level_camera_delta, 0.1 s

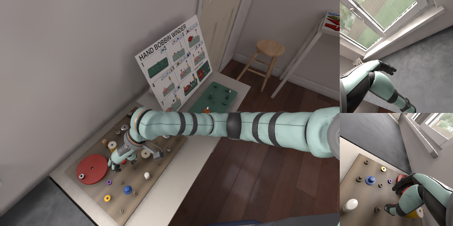R -131 556 205, 0 100 0, -92 0 -40, 34, tips 13 16 104, 20 63 105, 6 63 105. L -112 294 -304, 0 100 0, 100 0 8, 81, tips 13 10 103, 18 -89 104, 3 -90 105. Base. Camera 612, 2 79 61, 100 -3 0

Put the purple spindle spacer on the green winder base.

R468501474500488501501t500500500i500500500m500500500 L500500500
